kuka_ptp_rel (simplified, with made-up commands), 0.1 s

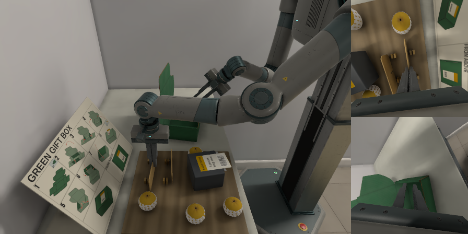R joints 0 2 -35 118 -32 -92 -27, 511 -114 118, 60 -26 -76, -59 50 -63, 22. L joints 49 20 -46 53 45 -85 -75, 721 279 59, 0 0 -100, 100 -8 0, 2. Torso joints 927. Base. Camera 635 897 689, 0 -83 -56, -100 1 -1

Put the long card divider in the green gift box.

R: PTP_REL {A1 0.46, A2 0.58, A3 2.66, A4 1.07, A5 5.82, A6 -0.82, A7 -1.57}
L: PTP_REL {A1 0.48, A2 0.89, A3 0.40, A4 3.03, A5 0.54, A6 -2.58, A7 1.27}
L: GRIP(2.9)
